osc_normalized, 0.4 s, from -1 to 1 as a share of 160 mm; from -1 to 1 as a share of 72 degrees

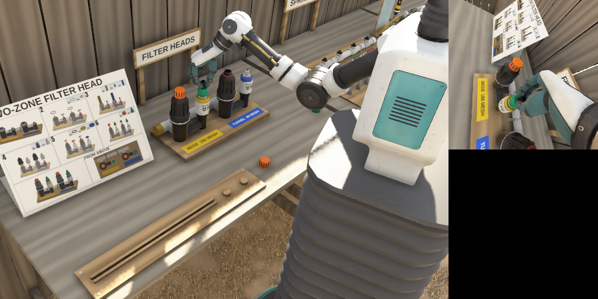R 590 -235 196, -1 0 -100, 82 58 -1, 7, tips 15 33 124, 23 54 125, 6 56 124, -10 43 56, -22 42 50. Base. Camera 9 880 987, 30 -70 -65, -89 -45 6

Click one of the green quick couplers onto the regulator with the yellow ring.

[0.003, 0.002, 0.025, -0.003, 0.005, 0.001, 1.00, -0.009, -0.046, 0.016, 0.000, 0.017, 0.006, -0.001, 0.017, 0.010, 0.000, 0.000, 0.000, 0.000, 0.000, 0.000, 0.000, 0.000, 0.000]
